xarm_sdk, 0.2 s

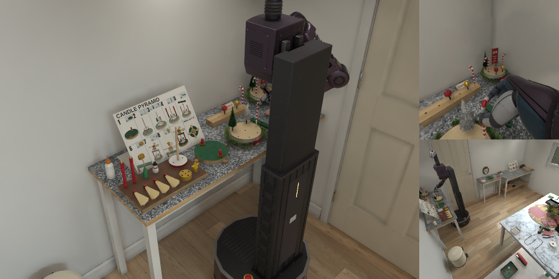R 261 -212 967, 60 26 -76, 41 -91 1, 19, tips 13 17 105, 12 60 105, 6 37 56, -8 35 49, -18 34 45. Base. Camera -874 1145 1949, 61 -55 -57, -67 -74 -1
arm.set_servo_cartesian([261.3, -212.4, 967.3, 179.3, -40.8, 24.7])
arm.set_gripper_position(201)
arm.move_thumb(12.8, 17.1, 104.5)
arm.move_index(12.4, 60.2, 105.4)
arm.move_middle(5.5, 37.3, 55.8)
arm.move_ring(-8.2, 35.1, 49.2)
arm.move_little(-17.8, 34.0, 44.7)
base.move(0.0, 0.0, 0.0)

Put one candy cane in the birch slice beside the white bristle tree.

arm.set_servo_cartesian([261.7, -212.4, 965.9, 179.3, -40.8, 24.8])
arm.set_gripper_position(38)
arm.move_thumb(13.1, 22.8, 103.7)
arm.move_index(13.7, 54.5, 104.5)
arm.move_middle(5.6, 37.4, 55.7)
arm.move_ring(-8.2, 35.2, 49.0)
arm.move_little(-17.2, 34.2, 45.4)
base.move(-0.2, -0.1, 0.0)
